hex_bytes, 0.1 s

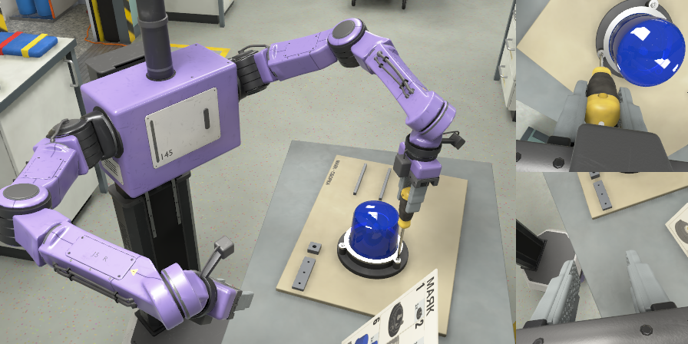R -68 783 660, 36 71 61, 86 0 -50, 50. L 296 786 904, -6 100 -1, -23 0 97, 32. Base. Camera 1864, -2 61 79, 100 3 0

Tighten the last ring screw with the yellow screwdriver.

80080080080080080077E7FB7FC8007D2803AA6FFF800800800
